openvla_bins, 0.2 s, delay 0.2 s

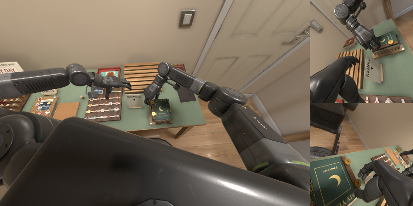R -13 -11 663, 0 47 88, -78 56 -30, 32, tips 15 23 125, 24 70 126, 6 70 125, -10 40 66, -21 39 60. L -206 -54 600, 1 47 88, -87 43 -23, 96, tips 15 23 116, 22 -117 117, 4 -117 119, -13 -118 115, -28 -113 96. Base. Head 17 62. Camera 669, 0 -47 -88

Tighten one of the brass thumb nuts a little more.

128 129 131 130 123 118 84 128 128 128 128 128 128 128 128 128 128 128 128 128 128 128 128 128 128 128 128 128 255 128 128 128 128 128 128 128 128 128 128 128 128 128 128 128 128 128 128 128 128
